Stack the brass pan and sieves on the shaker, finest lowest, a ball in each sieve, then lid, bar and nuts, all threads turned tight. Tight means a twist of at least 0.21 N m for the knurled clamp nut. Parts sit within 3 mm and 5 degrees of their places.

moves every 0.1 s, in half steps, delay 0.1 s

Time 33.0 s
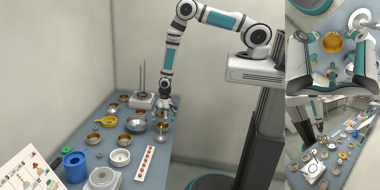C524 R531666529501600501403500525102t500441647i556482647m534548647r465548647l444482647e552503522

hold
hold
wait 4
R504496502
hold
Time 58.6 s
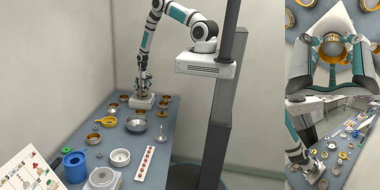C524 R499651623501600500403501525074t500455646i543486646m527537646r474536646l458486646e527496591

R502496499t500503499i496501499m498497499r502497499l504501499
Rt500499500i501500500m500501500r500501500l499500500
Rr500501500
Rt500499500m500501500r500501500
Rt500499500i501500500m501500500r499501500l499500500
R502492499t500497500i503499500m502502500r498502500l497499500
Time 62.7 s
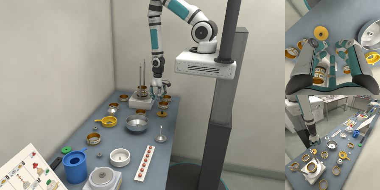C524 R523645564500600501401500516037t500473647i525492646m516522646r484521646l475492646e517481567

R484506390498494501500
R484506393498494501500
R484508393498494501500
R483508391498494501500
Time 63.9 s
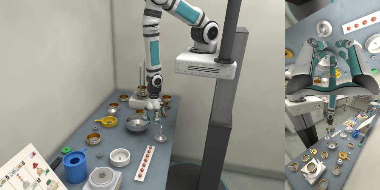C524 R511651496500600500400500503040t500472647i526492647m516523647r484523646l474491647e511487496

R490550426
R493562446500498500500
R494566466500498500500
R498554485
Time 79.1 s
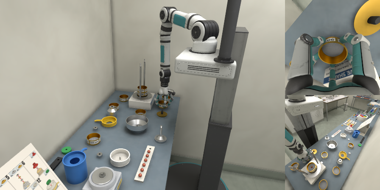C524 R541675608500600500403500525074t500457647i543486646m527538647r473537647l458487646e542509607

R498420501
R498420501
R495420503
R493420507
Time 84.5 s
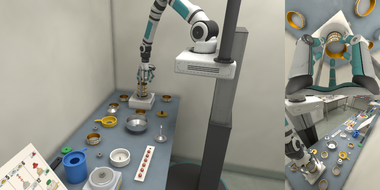C524 R505634622500600500403500525064t500461647i539488647m524533647r476533647l462488646e534480586

R589498474t500506500i495501500m496495500r503495500l504502500
R583500463t500504500i495501500m496495500r503496500l504502500
R567502452t500502499i497501499m498497499r502497499l502501499
R543506436500498500500t500506498i492503498m495493497r505493497l508502498
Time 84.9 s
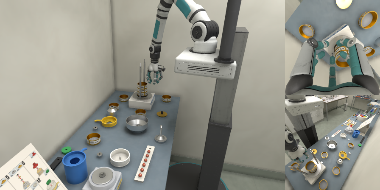C524 R523634616499600500403500525044t500471647i530490647m518524647r482524647l470490646e542475588

R523508423500496500500t500500499i498501500m499499500r501499500l502500500
R504508411502494499500t500499501l501500501
R491508405500494500500t500497501
R484510397500496500500
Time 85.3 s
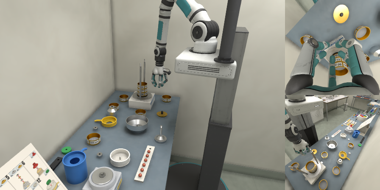C524 R528636598500600500402500522038t500473646i526492646m516521646r484522646l474491646e538473582

R482512394500496500500m501501500
R483510391500494500500
R481510392498494501500
R482510394498494501500
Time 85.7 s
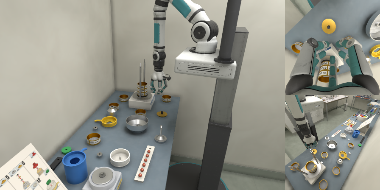C524 R525638578500600501402500519039t500472647i526491646m516522647r484522647l473491647e528474574

R484512393498494501500
R483512391498494501500
R483512391498494501500
R484512393498494501500
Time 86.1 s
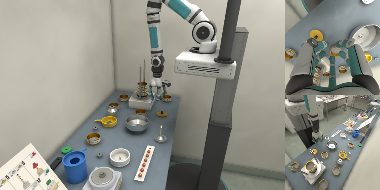C524 R520642551500600501401500514040t500472647i526491646m516523647r484522647l473491647e512478550

R482512394498494501500
R482512394
R484510393498496501500
R482510394497494499500
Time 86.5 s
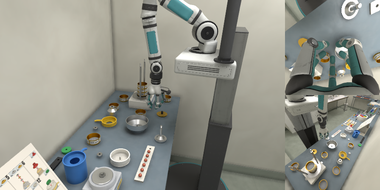C524 R516644528500600501401500511040t500472647i526491646m516523647r484522647l473491647e508480524

R481512392497494499500
R480512395498494501500
R481512397498494501500
R483512403498494501500
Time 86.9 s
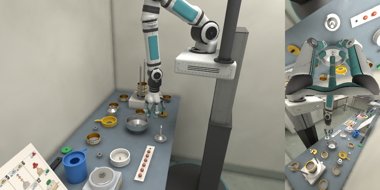C524 R512647504500600501400500506040t500472647i527491646m517523647r484522647l473491647e511483501

R483514407498494501500
R485522411
R485530413499496498500
R486540419499494498500
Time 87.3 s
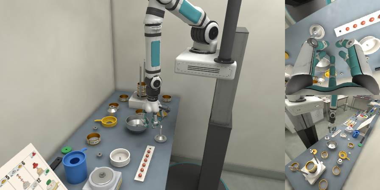C524 R509651486500600500400500503040t500472647i527491646m517523647r484522647l473491647e515486490

R487550428
R491562447498498501500
R495568468
R498554485
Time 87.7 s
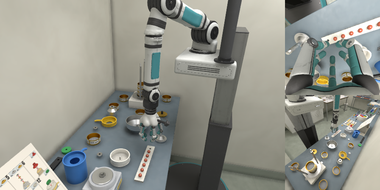C524 R506662471500600500400500500040t500472647i527491646m517523647r484522647l473491647e516498479

R500534496
R500514500
hold
hold
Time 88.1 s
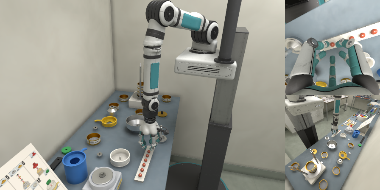C524 R505671469500600500400500500040t500472647i527491646m517523647r484522647l473491647e514507476

hold
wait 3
R503500505
hold
hold
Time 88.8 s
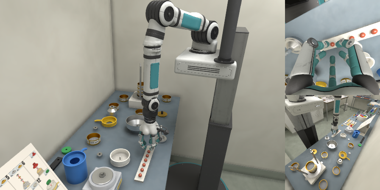C524 R505671469500600500400500500040t500472647i527491646m517523647r484522647l473491647e514507476

hold
R501506502t500503500i497501500m498497500r502497500l504501500
R501518502t500505500i496501500m497496500r503496500l505502500
R501532502i495501500m497496500r503496500l505502500
R501538502500500500500t500505500i495501500m497496500r503495500l505502500
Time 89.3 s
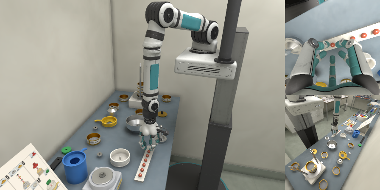C524 R505673469500600500400500500035t500474647i525492647m515521647r485521647l476492647e513509476

R502532503t500505500i495502500m497496500r503495500l505502500
R502522503t500505500i495502500m497496500r503495500l505502500
R504510502t500505500i495502500m497495500r504495500l506502500
R503502501t500505500i495502500m497495500r504495500l506502500
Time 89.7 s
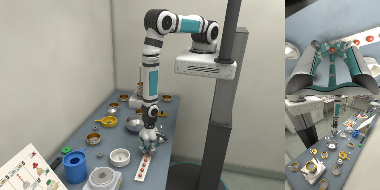C524 R505680470500600500400500500024t500480647i519494647m512517647r488515647l481494647e512516475

Rt500505500i495502500m497495500r504495500l506502500
Rt500505500i495502500m496495499r504495499l506502499
Rt500501500i499500500m499499499r501499499l506502499
Rt500503498i495502497m496495497r504495496l506502497
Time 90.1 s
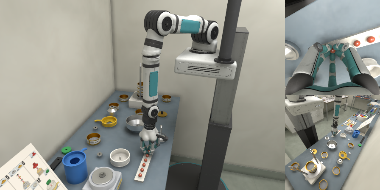C524 R505680469500600500400500500014t500485647i515495648m509512648r491511648l486496648e512516475

Rt500505497i492502495m495494495r505493495l507502495
Rt500504497i493502496m495494496r505494496l506502496
Rt500503498i495502497m496495497r504495497l505501497
hold
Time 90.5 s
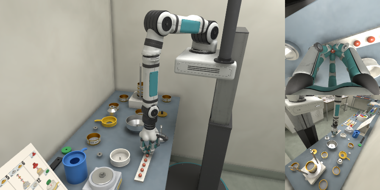C524 R505680469500600500400500500013t500486647i515495647m509512647r492511647l487496647e512516475

R502496503
R502486503l505502497
R502472503
R503448505
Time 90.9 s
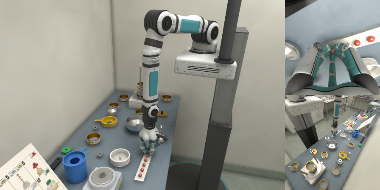C524 R505679470500600500400500500013t500485646i515495647m509512647r492511647l487496647e512515475

R505428516500502500500
R507412531i494502497
R512408547500502500500t500504498m496494497l506502497
R513416564500504500500i493502496m496494496r505494496
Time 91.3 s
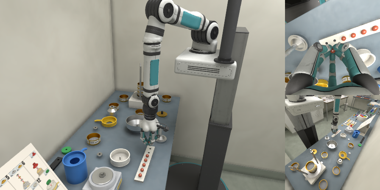C524 R506662474500600500400500501013t500485646i515495647m509512647r492511647l487496647e515496482

R517430581499506498500
R520448594499506498500
R521462600l507503496
R521474604500504500500
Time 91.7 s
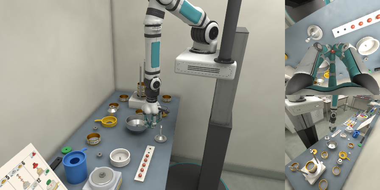C524 R509649492500600500400500504013t500485646i515495647m509512647r492511647l487496647e513483497

R521480607500506500500
R521484607502506499500
R521486607503506501500
R521486607501506502500
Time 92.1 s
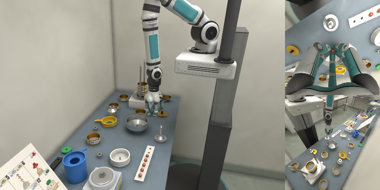C524 R513645515500600499400500508013t500485646i515495647m509512647r492511647l487496647e509480517

R521486607500506500500
R522486606502506499500
R522486606
R521486607503504501500
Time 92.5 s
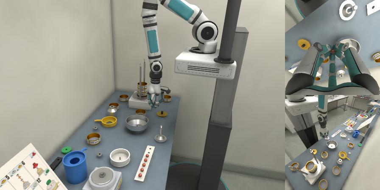C524 R517642535500600499401500512013t500485646i515495647m509512647r492511647l487496647e509478536

R519486608501506502500
R521486607500506500500
R521486607502506499500
R518486606502506499500
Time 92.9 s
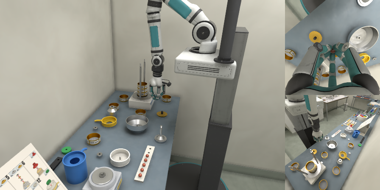C524 R522639558500600499401500516013t500485646i515495647m509512647r492511647l487496647e519475560

R518486606502506499500
R517486605503506501500
R516486603
R517486605500504500500
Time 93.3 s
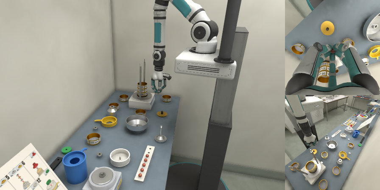C524 R526637581500600500402500520013t500485646i515495647m509512647r492511647l487496647e531472576

R517484605500506500500
R513486598500506500500
R506488587i494503497m496495497r504495497l507502496
R487490576500502500500
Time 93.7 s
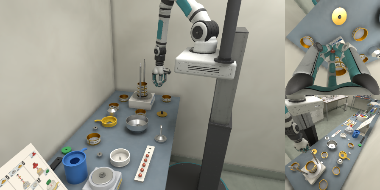C524 R529634603500600499403500524013t500485646i515495647m509512647r492511647l487496647e542472584

R465494566
R444496550503502501500
R428498535
R420500526
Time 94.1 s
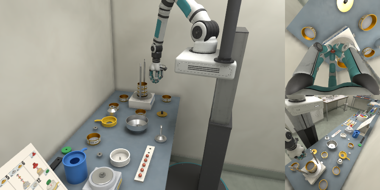C524 R522633617500600499403500526013t500485646i515495647m509512647r492511647l487496647e542475587

R416502523
R426504517
R445506513
R465516507
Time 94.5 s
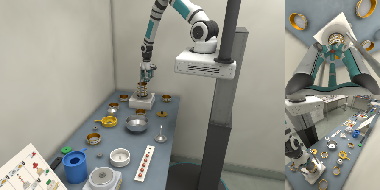C524 R503634623500600500403500526013t500485646i515495647m509512647r492511647l487496647e533481586

R480530505
R492534502
R500528500
R502516499
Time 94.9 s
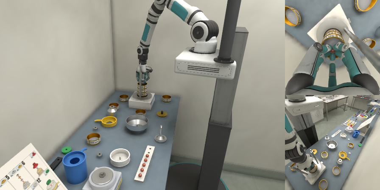C524 R499639624500600500403500526013t500485646i515495647m509512647r492511647l487496647e530486588

R502504499t500505498i493503496m496494497l506502497
hold
hold
hold
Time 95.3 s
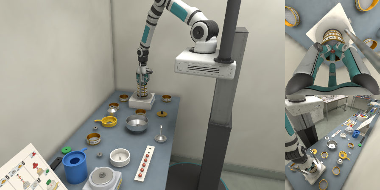C524 R499641624500600500403500526013t500486647i515495646m509512647r492511647l487496647e530488589

hold
hold
R501498497
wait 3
R502496499t500502499i496501498m498496498r502497498l504501498
Rt500501500i499500500m500499500r500499500l501500500
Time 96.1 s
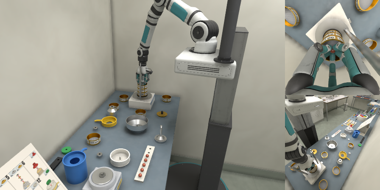C524 R499641624500600500403500526013t500486647i515495646m509512647r492511647l487496647e529488589

R502492499t500499500i501500500m500501500r500501500l499500500
R502488499m500501500r500501500
R502482499t500499499i501500499m501501499r499501499l499500499
R502478499t500499500i501500500l499499500
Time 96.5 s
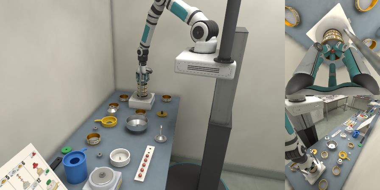C524 R499640624500600500403500526015t500484647i516495647m510513648r491512648l486496647e530486588

R502474499t500495500i504499500m503504500r497504500l496498500
R503474498i505498500m503504500r497505500l494498500
R502480499i503499500m502503500
R502488499l497499500
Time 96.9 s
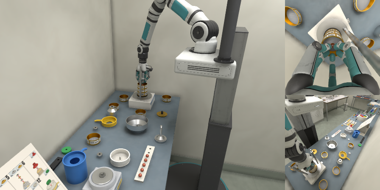C524 R499635624500600500403500526024t500480647i519494646m512516647r489515647l482494647e532482586

hold
hold
hold
R514498496t500497500i503499500m501503500r498502500l497499500
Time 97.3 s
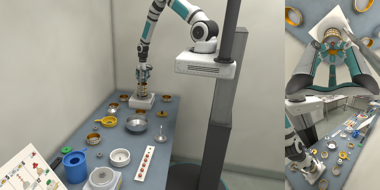C524 R499634624500600500403500526026t500479647i520494647m513517647r488517647l480493647e532482586

R528498492t500493500i506498500m503506500r496505500l494498500
R553498487t500490500i509497500m505508500r494508500l491497500
R575498480t500489500i511496500m507509500r493509500l489496500
R586498476t500489500i512496500m507510500r493510500l488496500
